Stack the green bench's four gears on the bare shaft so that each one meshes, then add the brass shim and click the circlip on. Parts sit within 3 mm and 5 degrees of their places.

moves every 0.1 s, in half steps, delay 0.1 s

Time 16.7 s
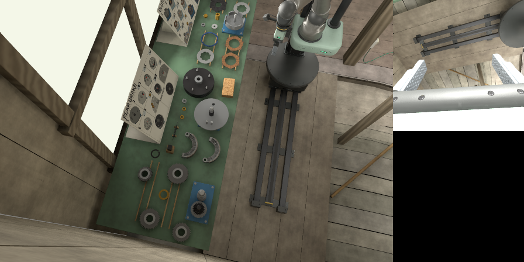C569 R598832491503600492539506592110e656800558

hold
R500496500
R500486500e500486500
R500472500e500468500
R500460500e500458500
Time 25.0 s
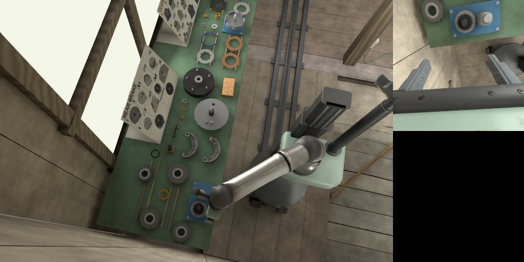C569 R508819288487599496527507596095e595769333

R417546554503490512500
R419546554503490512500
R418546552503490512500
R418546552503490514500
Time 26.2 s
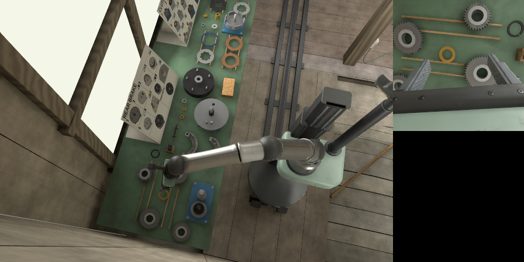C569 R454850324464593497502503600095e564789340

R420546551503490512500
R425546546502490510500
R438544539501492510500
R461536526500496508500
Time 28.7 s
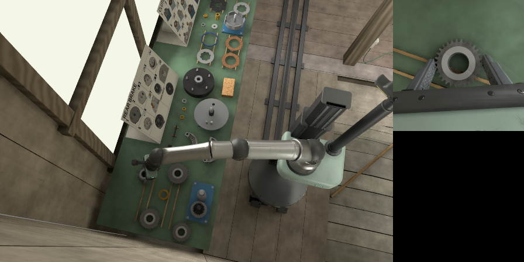C569 R429885337460591487481506598078e542824350

R500500500500500500490
R500500500500500500490
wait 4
R500486500
R500470500
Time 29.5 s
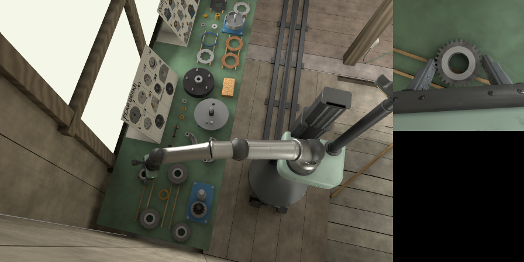C569 R429885337461591487481506598078e542824350

R504442501
R510420499
R525410494500496502500
R540414486500492502500
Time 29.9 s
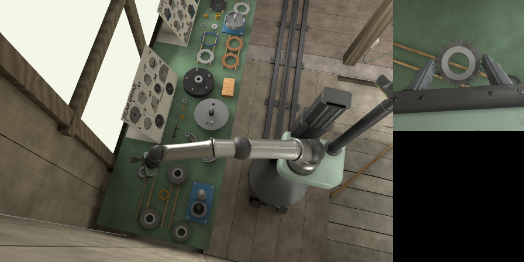C569 R430872336460591487481506598078e543820350

R562428476499488504500e560388507
R578450468499486504500e574382508
R588460463501484506500e580394504
R589466461501482504500e578410505
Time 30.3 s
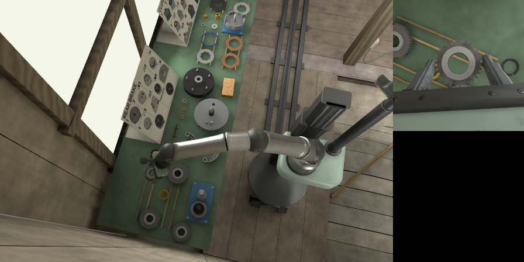C569 R442859332459590484473505596078e556797351

R589468461499482504500
R589468461499482504500
R589472461499482504500
R590474463499482504500
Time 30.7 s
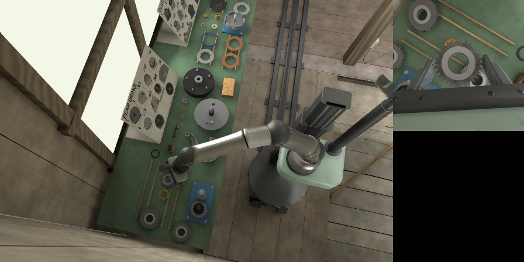C569 R465851321457588477458503591078e573779352

R591478462500482506500
R591484460500482506500
R582498465501484504500
R569512472500488502500
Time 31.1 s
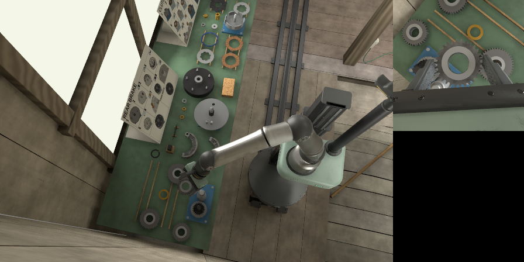C569 R482847313457586472447501585078e590768353

R543520483499492502500
R517520494
R502512500
R500502498
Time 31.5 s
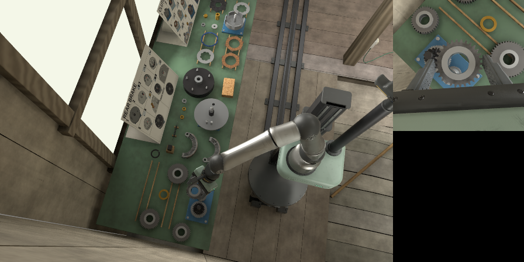C569 R492851309457585469442500582078e597765353

hold
R500500500
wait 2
R516492500
R531486498
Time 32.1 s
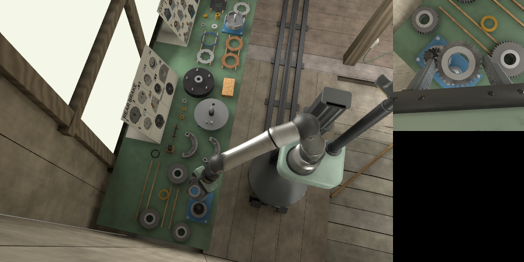C569 R492852309457585469442500582078e596765353

R536492497
R534508497
R522512498
R508512500
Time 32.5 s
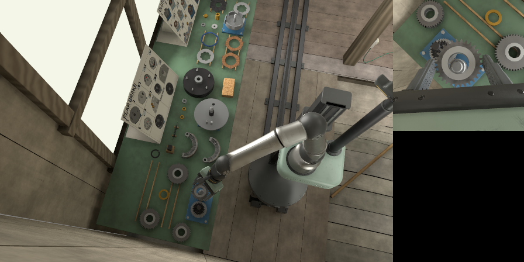C569 R500852309457585469442500582078e602763353

R500508500
hold
hold
R500514500
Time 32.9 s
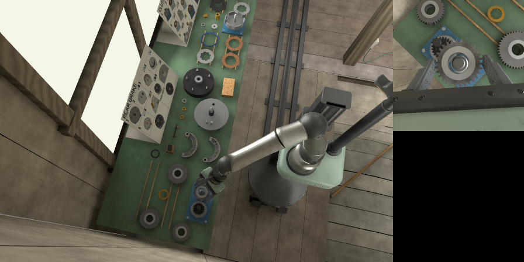C569 R500854308457585469442501582078e602763353

R500530502
R500530500
R500524500
R502532501
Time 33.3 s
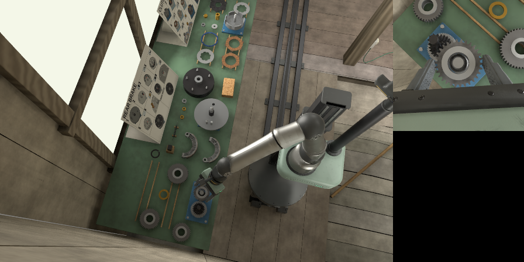C569 R500859308457585469442501582078e600764353

R500540502
R500546502
R502546501
R502540501
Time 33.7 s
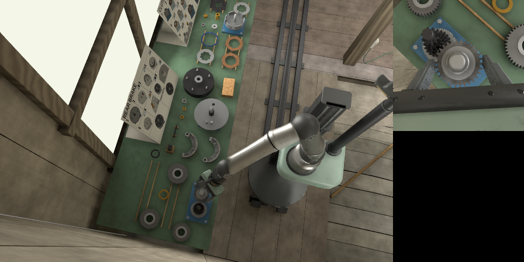C569 R500867308457585469442500581078e595766353

R502532501
R502526501
R500522502
R500512502
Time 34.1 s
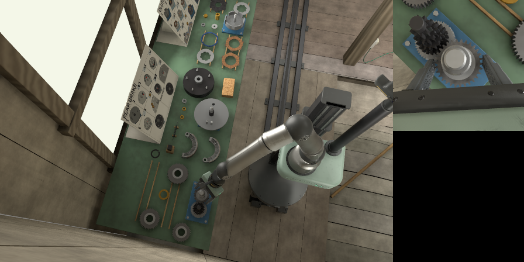C569 R500875308457585469442501582078e590768353

hold
hold
R500498500
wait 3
R500500500500500500514
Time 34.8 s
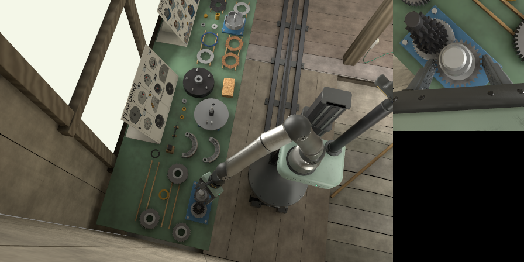C569 R500877308457585469442501582078e589768353

R500500500500500500511
hold
hold
hold
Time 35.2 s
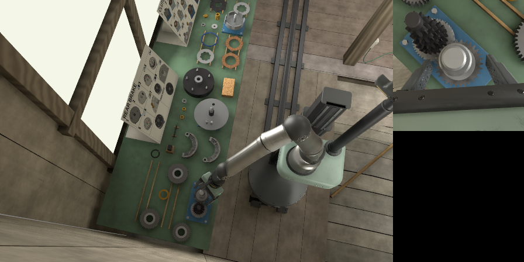C569 R500877308457585469442501582089e589768353

hold
R500476502
R500448500502500500516
R498424492501500498500
R490418476
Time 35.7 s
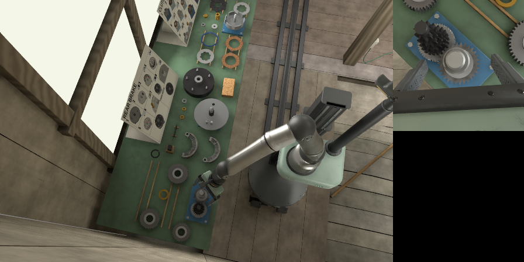C569 R500869308457585470442500581105e593767353

R475448451503502495500
R460490424506506492500
R452518411508506490500
R456526410506506490500
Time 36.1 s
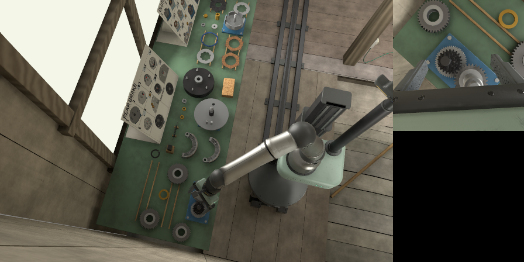C569 R494861295461588473444501583105e593768346

R455532412506506492500
R457532412506506492500
R461534419504504493500
R464534433505504495500
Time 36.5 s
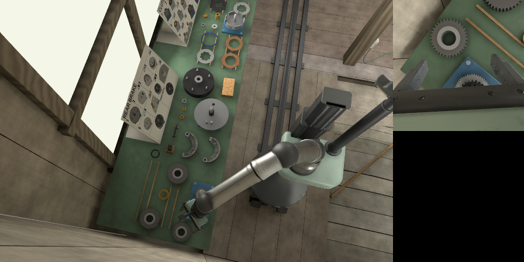C569 R484868276466592479448500585105e579779331

R476530456
R490524478500500498500
R497514495
R500506498500500500500
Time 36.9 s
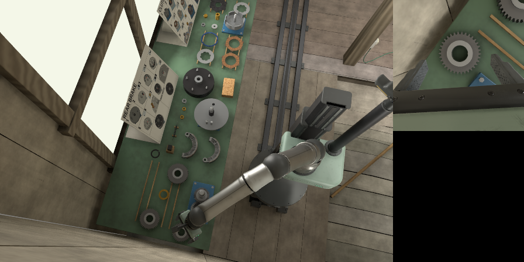C569 R479874268469593481449500586105e572789322

hold
hold
hold
R491518498
R484538496
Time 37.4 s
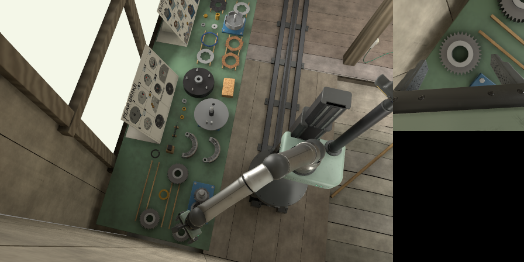C569 R479874268469593481449500586105e571789322

R484544496
R491536496
R496532499
R498528500
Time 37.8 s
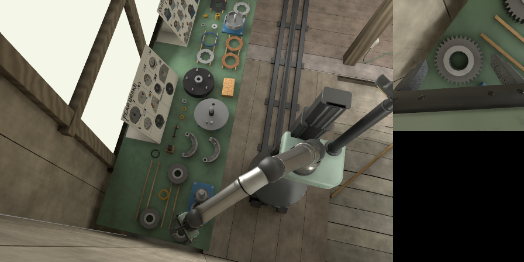C569 R476882267469593481449500586105e568794320

R500516500
hold
hold
hold
